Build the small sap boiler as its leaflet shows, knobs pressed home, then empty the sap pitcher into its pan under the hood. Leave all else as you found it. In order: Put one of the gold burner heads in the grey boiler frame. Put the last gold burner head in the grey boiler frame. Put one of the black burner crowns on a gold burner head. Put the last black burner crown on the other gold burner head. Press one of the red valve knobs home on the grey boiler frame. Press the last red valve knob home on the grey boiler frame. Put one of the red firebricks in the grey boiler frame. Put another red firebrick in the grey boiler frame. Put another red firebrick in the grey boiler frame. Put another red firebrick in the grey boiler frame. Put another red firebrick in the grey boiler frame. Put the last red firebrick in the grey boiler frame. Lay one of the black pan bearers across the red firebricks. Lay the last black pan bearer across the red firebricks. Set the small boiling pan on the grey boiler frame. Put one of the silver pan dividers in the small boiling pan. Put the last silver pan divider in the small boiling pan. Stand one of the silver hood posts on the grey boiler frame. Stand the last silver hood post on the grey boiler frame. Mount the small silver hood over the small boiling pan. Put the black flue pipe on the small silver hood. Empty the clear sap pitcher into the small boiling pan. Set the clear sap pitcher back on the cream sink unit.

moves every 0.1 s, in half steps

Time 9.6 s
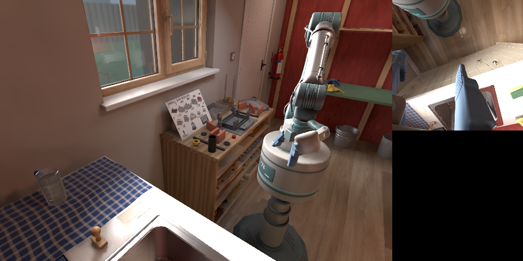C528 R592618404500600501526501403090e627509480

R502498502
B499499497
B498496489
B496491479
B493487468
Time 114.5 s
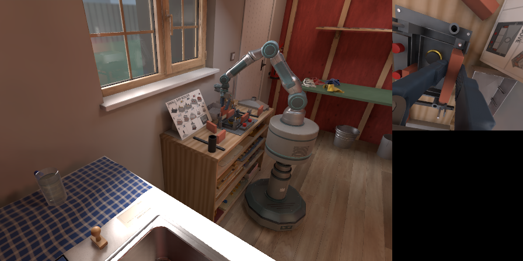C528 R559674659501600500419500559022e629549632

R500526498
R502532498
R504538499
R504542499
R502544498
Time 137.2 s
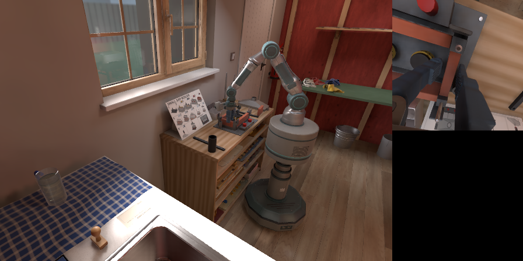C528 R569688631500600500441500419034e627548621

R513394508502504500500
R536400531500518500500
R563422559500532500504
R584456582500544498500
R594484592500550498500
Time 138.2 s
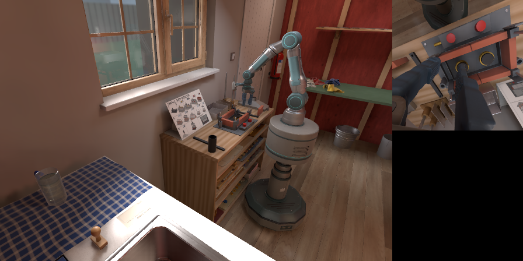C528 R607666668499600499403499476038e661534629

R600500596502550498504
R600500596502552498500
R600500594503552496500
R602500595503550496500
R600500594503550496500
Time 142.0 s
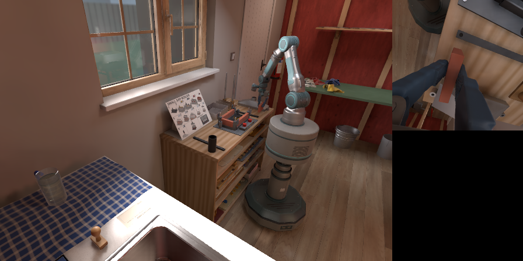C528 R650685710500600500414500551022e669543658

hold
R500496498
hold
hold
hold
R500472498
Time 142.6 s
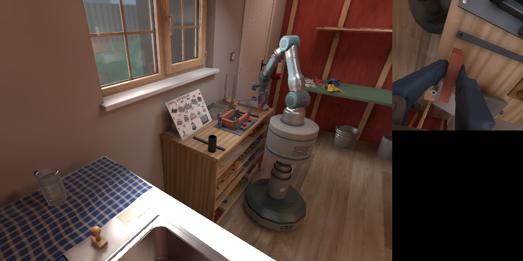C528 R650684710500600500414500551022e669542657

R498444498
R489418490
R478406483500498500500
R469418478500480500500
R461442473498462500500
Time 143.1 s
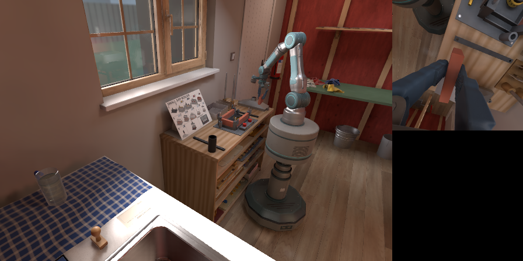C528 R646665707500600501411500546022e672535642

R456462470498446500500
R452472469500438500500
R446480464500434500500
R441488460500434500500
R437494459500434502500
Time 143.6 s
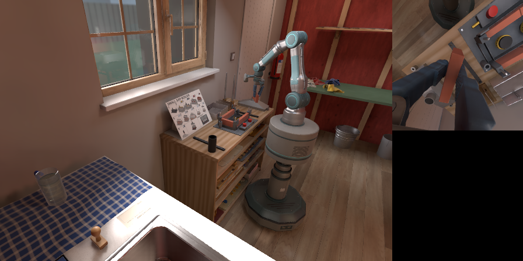C528 R632659698501600500400501491022e670534635

R437496457500434502500
R435496457500434500500
R436496455500434500500
R437500457498434502500
R443506460498438502500
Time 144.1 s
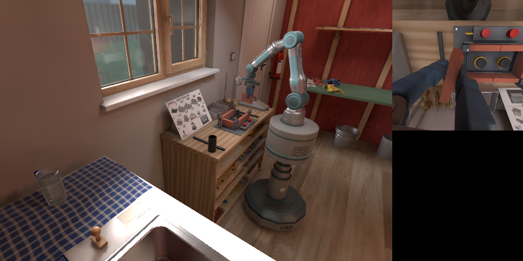C528 R614659687500600500425501434022e664534633

R458524470500456500500
R474542482500478502500
R489552492500492502500
R498546498
R503530496
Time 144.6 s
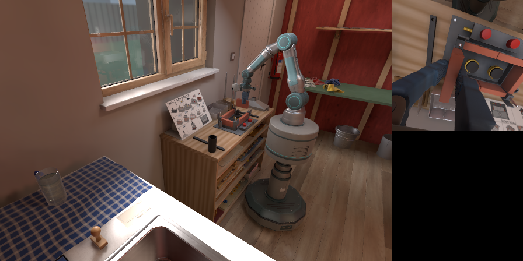C528 R607670683500600500441500419022e656538638

R505516497
R502504498
hold
hold
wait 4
R500504498
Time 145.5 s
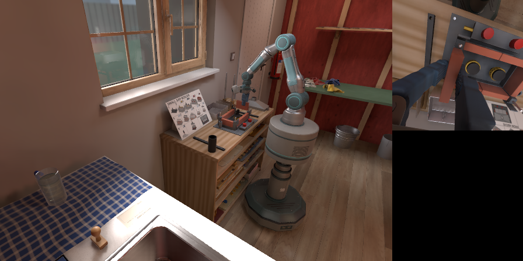C528 R607673683500600500441500420022e655538639

R496512497500498502500
R496522497
R500530498
R502538498
R502544498
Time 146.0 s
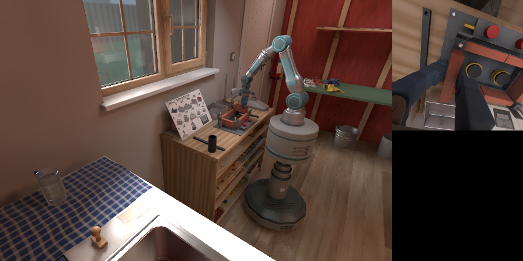C528 R606681683500600499441499419022e650541643

R502546498
R502544498
R502540498
R502534498
R502518498
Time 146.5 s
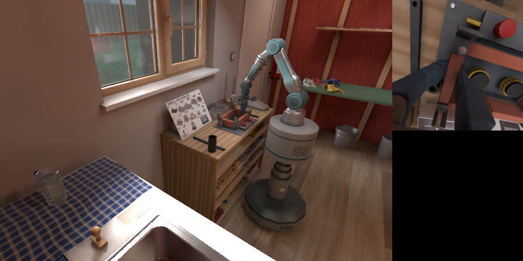C528 R606694683500600499441499419022e643547650

hold
R502500498
hold
R502502498500500500514
R502502498500500500512
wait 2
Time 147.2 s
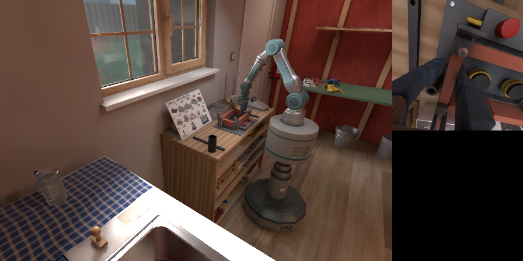C528 R606694683500600499441499419034e642548650

hold
R501494496
R499488496
R499472496
R503452496
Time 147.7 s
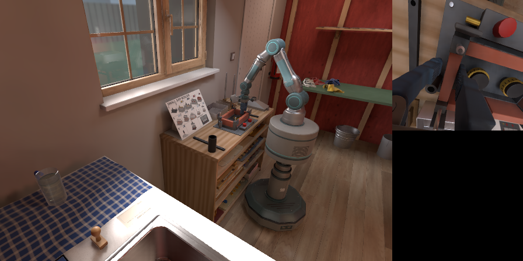C528 R606692682500600499441499419034e644547649

R504424499
R510402501
R535398511495500503500
R564412523491498507500
R592446535485496510500
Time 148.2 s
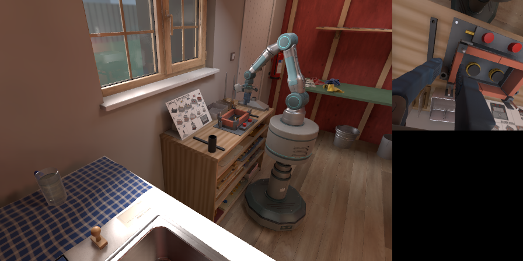C528 R613669685496600497442495419034e660536638

R606482539483496510500
R596514535483496510500
R577534525487496508500
R550550515492498503500
R527562508
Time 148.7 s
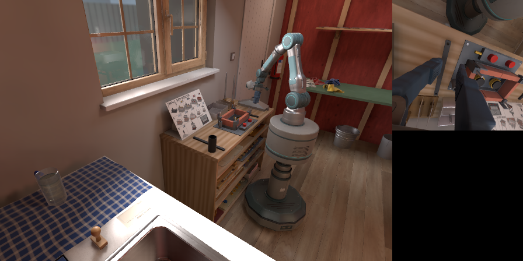C528 R634673693488598483446479419034e668538647

R512568504
R504566501
R502558498
R502548498
R502532498
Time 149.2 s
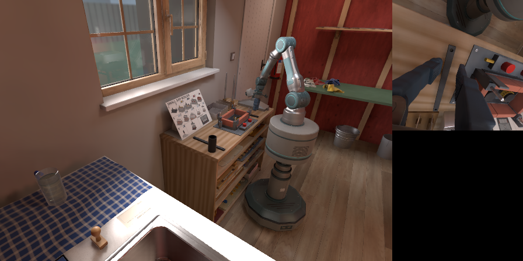C528 R635690693489598483445479419034e663545660

R502518498
hold
hold
hold
hold
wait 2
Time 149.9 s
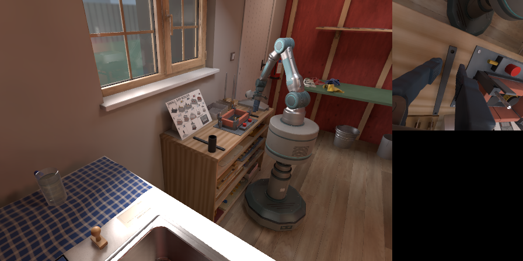C528 R636693693489598483445480419034e662546662

R483504510
R463510523
R445516535
R436518540
R436518540
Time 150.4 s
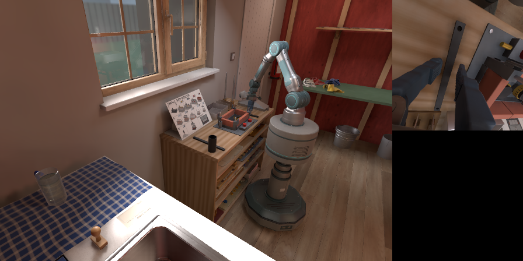C528 R623697702489598483445480419034e655552667

R443518537
R460520527
R480524515502500502503
R495524505502500502503
R502522502502500500497
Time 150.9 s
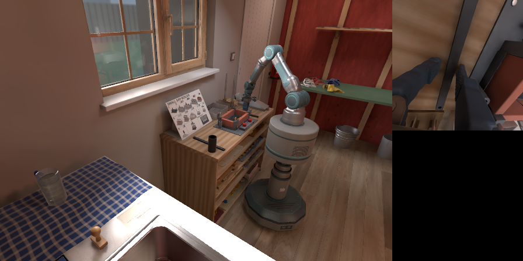C528 R615704707489598483445480419037e649560673

R504516503
R504512501
hold
R500508498500500502468
hold
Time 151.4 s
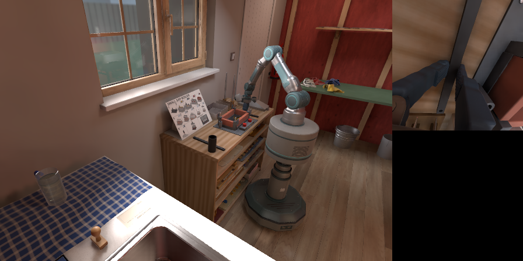C528 R616706708489598484445481419020e648561675

hold
hold
R503498496
R503478496
R503454496
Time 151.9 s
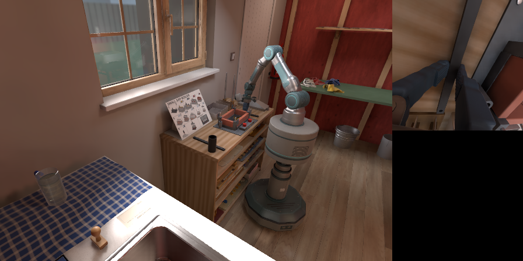C528 R615704708489598484445480419020e649561674

R502438498
R502442498
R502464500
R502484500
hold
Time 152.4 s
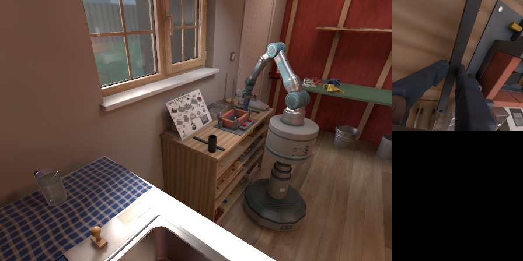C528 R616695708489598484445480419020e652555669

hold
R502468498
R501440496
R495410491
R488398484500496500500
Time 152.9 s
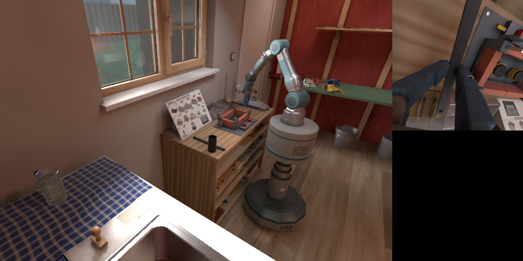C528 R615681707489598484446480418020e655549663

R483412477500480500500
R477438473500460500500
R476460470500444498500
R476470470500436498500
R474476468500432500500
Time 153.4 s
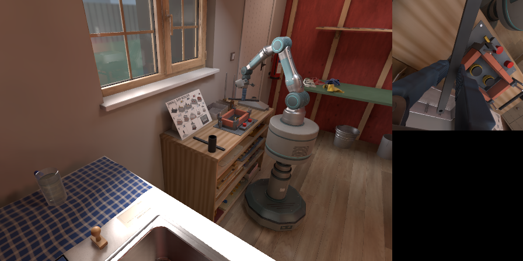C528 R608668700498598481488481403020e654544653

R472480466498432500500
R469484463500432500500
R467486461500432500500
R467486459500432500500
R467486461500434500500
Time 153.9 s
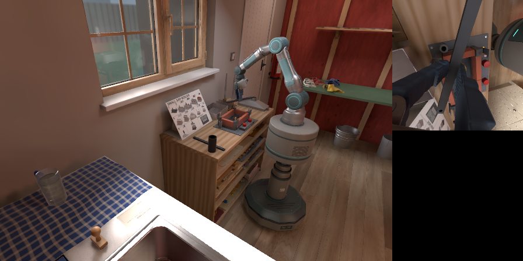C528 R599665690510598483550481416020e648544648

R469488463500434500500
R470494466500436500500
R479512475500458500500
R488528486500482500500
R497526495
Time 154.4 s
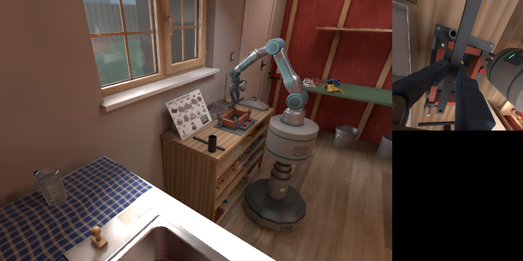C528 R593669684516598488579480442020e641546645

R500514498
R503502496
hold
R502494498500498500500
hold
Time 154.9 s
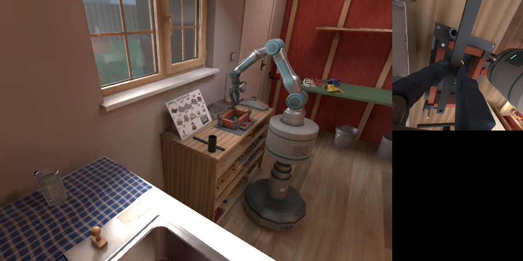C528 R593671683516598488579480442020e640547646

hold
hold
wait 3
R482496483
R460498468
R445500456
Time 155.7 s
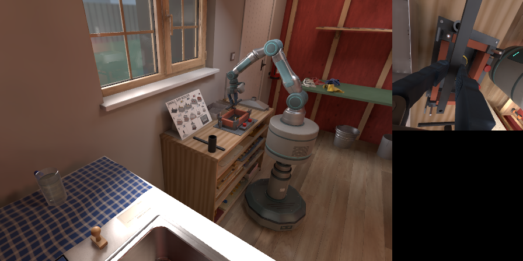C528 R587672679517598488579480442020e638548645

R442500454
R445498456498500502500
R453498463
R471504476
R487506488
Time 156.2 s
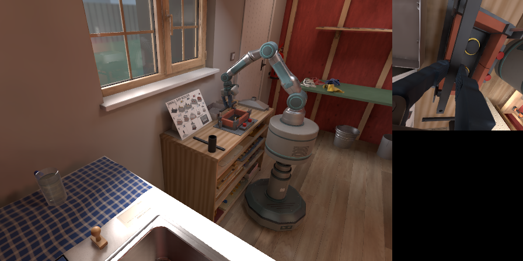C528 R575674670517598488579479442020e630551642

R497508495
R500510498
R502512498
R502510498
R502504498
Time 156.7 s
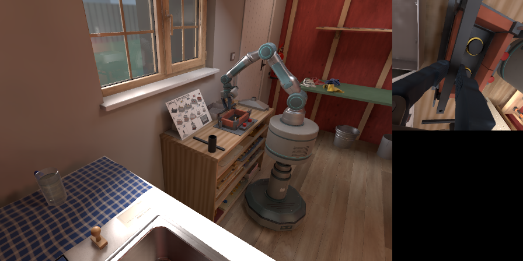C528 R574678670516598487579479442020e628553642

hold
hold
R502508498
R502524500
R502530500
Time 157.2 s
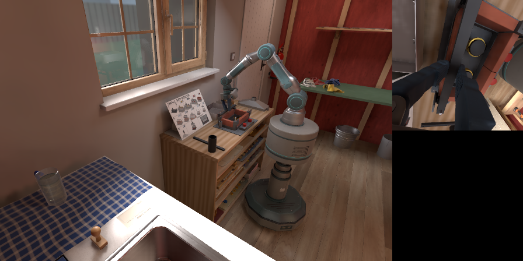C528 R574682670517598487579479442020e627555643

R500526498
R502512498
R502502498
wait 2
R502502498500500500514
R502502498500500500510
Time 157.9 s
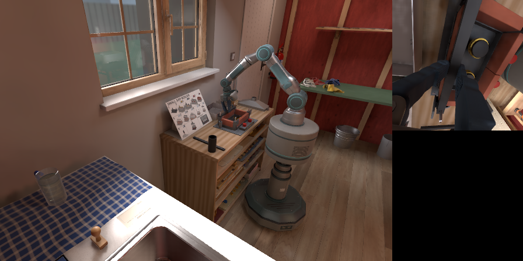C528 R574685670516598488579480442020e625556644

hold
hold
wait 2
R502496498
R505492497
R507480495
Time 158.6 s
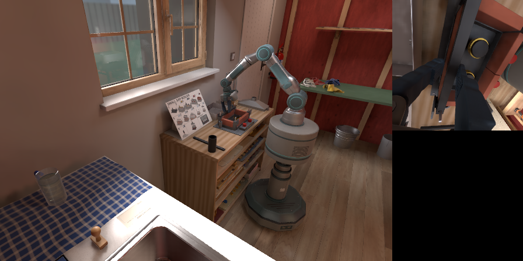C528 R575684670516598487579479442030e625556644

R505462495
R499438492500498500500
R490414483500496500500
R471422458500480500504
R445454428500458500500
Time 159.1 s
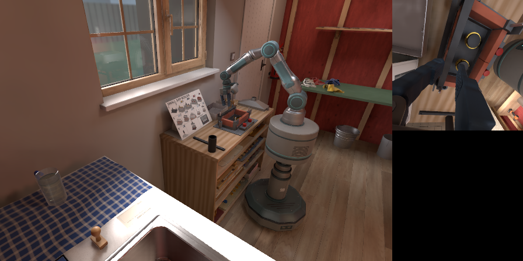C528 R570667664517598490585480451030e630550638

R426484405500444498500
R419496398500442498500
R419498396500442500500
R421498396500442502500
R421498396500442502500
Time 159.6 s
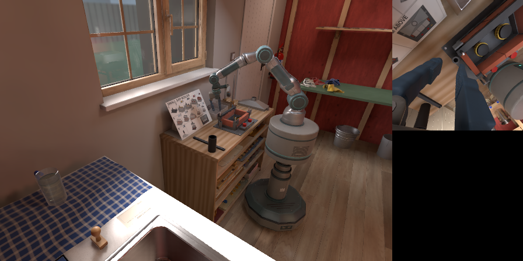C528 R548667637521598501598479503034e618556624

R419498398500444500500
R419498398500444502500
R419498398500442502500
R419496398500442502500
R419498396500444502500
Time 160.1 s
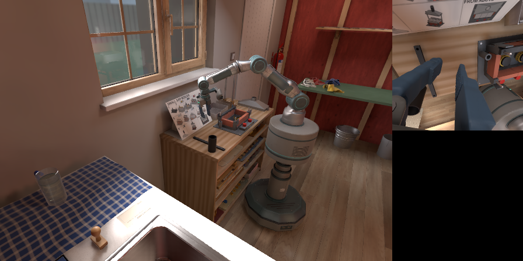C528 R525667609518598511582479553034e604569608

R424506405500446502500
R434520418500448502500
R452536439500460502500
R471552464
R486564484499496504500
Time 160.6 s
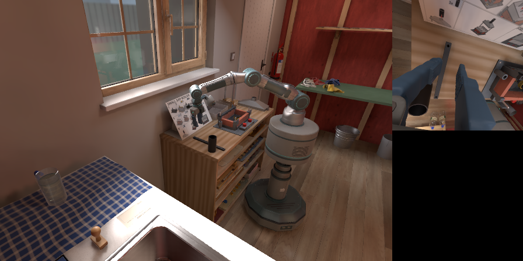C528 R511676592513598517560479577034e594588597

R497570495
R500566500
R502558502
R502544500
R502526500
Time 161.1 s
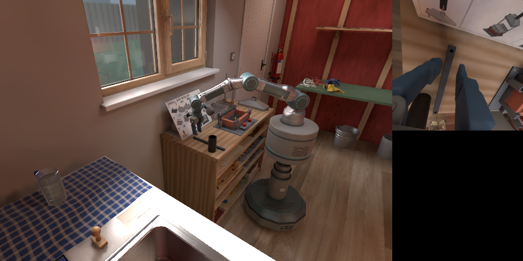C528 R510692592512598516560480577034e591595596

R502512500
hold
hold
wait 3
R504496501
hold
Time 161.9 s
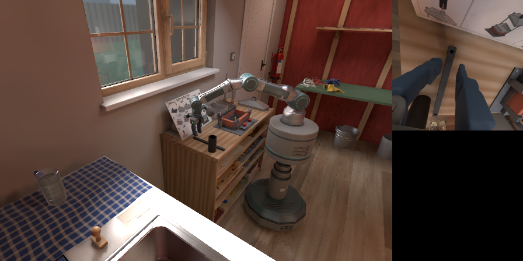C528 R510693592512598516560480577034e591596596

hold
hold
R520504487
R540510473
R556514459500500500500
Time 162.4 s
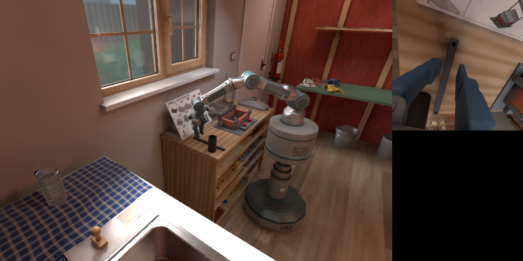C528 R516695588511598516560480577034e593592594

R563516454
R563518450
R559518455498500498500
R541522469
R522526485498500498503
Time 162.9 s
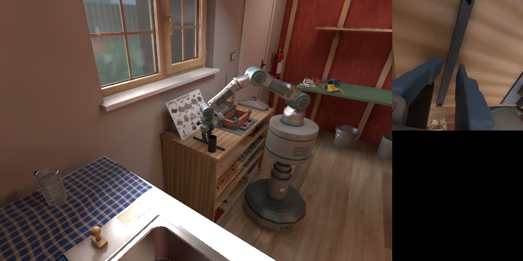C528 R529701578512598516560480577034e598584588

R509526493
R503522496500500500500
R500516498500500502496
R500512498
R502510500
